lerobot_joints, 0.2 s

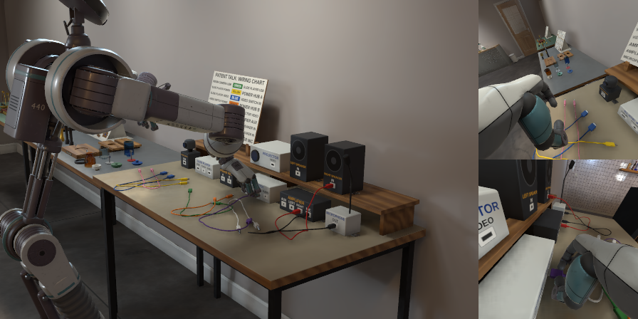R joints 90 0 -106 62 -126 100 -7, 780 54 821, 37 -4 -93, -12 -99 0, 6, tips 22 39 133, 27 74 136, 9 56 78. L joints 124 78 -122 123 -130 95 -37, 572 511 1036, 25 0 -97, 0 -100 0, 20, tips 24 -30 134, 25 -87 135, 8 -54 93. Torso joints 524. Base. Camera -589 -1731 1571, 57 78 -26, 81 -59 0
{"right_j1.pos": 89.6, "right_j2.pos": -0.1, "right_j3.pos": -106.2, "right_j4.pos": 61.9, "right_j5.pos": -125.9, "right_j6.pos": 100.2, "right_j7.pos": -6.9, "right_grip.pos": 5, "right_thumb_x.pos": 22.5, "right_thumb_y.pos": 38.9, "right_thumb_z.pos": 132.9, "right_index_x.pos": 26.7, "right_index_y.pos": 74.2, "right_index_z.pos": 136.1, "right_middle_x.pos": 8.7, "right_middle_y.pos": 55.6, "right_middle_z.pos": 78.3, "left_j1.pos": 124.5, "left_j2.pos": 77.8, "left_j3.pos": -122.3, "left_j4.pos": 123.2, "left_j5.pos": -129.5, "left_j6.pos": 94.8, "left_j7.pos": -37.3, "left_grip.pos": 17, "left_thumb_x.pos": 24.2, "left_thumb_y.pos": -30.1, "left_thumb_z.pos": 133.7, "left_index_x.pos": 25.1, "left_index_y.pos": -86.6, "left_index_z.pos": 135.0, "left_middle_x.pos": 8.4, "left_middle_y.pos": -54.3, "left_middle_z.pos": 93.0, "t1.pos": 523.9, "forward.pos": 0.0, "left.pos": 0.0, "turn_left.pos": 0.0}

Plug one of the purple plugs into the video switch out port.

{"right_j1.pos": 89.5, "right_j2.pos": -1.5, "right_j3.pos": -106.9, "right_j4.pos": 59.6, "right_j5.pos": -126.0, "right_j6.pos": 100.9, "right_j7.pos": -7.8, "right_grip.pos": 0, "right_thumb_x.pos": 27.5, "right_thumb_y.pos": 65.2, "right_thumb_z.pos": 118.5, "right_index_x.pos": 32.6, "right_index_y.pos": 48.2, "right_index_z.pos": 118.4, "right_middle_x.pos": 8.7, "right_middle_y.pos": 55.7, "right_middle_z.pos": 78.2, "left_j1.pos": 124.4, "left_j2.pos": 77.8, "left_j3.pos": -122.3, "left_j4.pos": 123.1, "left_j5.pos": -129.5, "left_j6.pos": 94.7, "left_j7.pos": -37.4, "left_grip.pos": 17, "left_thumb_x.pos": 24.2, "left_thumb_y.pos": -30.1, "left_thumb_z.pos": 133.7, "left_index_x.pos": 25.4, "left_index_y.pos": -86.8, "left_index_z.pos": 135.1, "left_middle_x.pos": 8.4, "left_middle_y.pos": -54.6, "left_middle_z.pos": 92.9, "t1.pos": 523.8, "forward.pos": 0.0, "left.pos": 0.0, "turn_left.pos": 0.0}
